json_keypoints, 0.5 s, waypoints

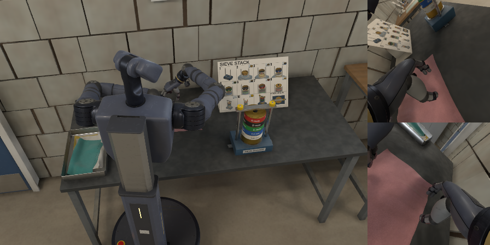R 588 -59 59, -1 3 -100, -22 97 3, 61, tips 15 9 124, 24 85 125, 7 84 126, -10 40 66, -21 39 59. L 393 -107 58, 0 -2 -100, -23 97 -2, 60, tips 15 -9 124, 24 -84 126, 6 -84 125, -10 -40 66, -22 -39 59. Base. Camera -933 -299 1324, 72 8 -69, 8 -100 -3
{"right": {"points": [589.2, -62.5, 178.5, 597.2, -98.5, 57.4, 579.2, -20.0, 59.7], "thumb": [14.8, 8.9, 124.2], "index": [23.5, 84.6, 125.5], "middle": [6.6, 84.4, 125.5], "ring": [-9.9, 40.1, 65.7], "little": [-20.9, 39.1, 59.2]}, "left": {"points": [393.5, -104.9, 177.7, 384.4, -68.4, 56.9, 402.5, -146.4, 58.5], "thumb": [15.1, -9.1, 124.3], "index": [23.7, -84.0, 125.6], "middle": [6.4, -84.2, 125.2], "ring": [-9.8, -40.3, 66.4], "little": [-21.7, -38.9, 59.3]}, "base": [0.0, 0.0, 0.000]}

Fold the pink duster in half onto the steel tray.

{"right": {"points": [591.6, -68.3, 178.5, 599.8, -104.5, 57.4, 581.6, -25.7, 59.6], "thumb": [15.0, 8.2, 124.1], "index": [23.5, 84.8, 125.5], "middle": [6.6, 84.5, 125.5], "ring": [-9.9, 40.2, 66.3], "little": [-20.6, 38.9, 59.6]}, "left": {"points": [395.8, -112.4, 177.7, 387.0, -76.3, 56.7, 405.2, -154.2, 58.7], "thumb": [15.0, -8.4, 124.4], "index": [23.7, -84.2, 125.6], "middle": [6.3, -84.1, 125.1], "ring": [-10.0, -40.7, 66.1], "little": [-21.5, -38.9, 59.1]}}
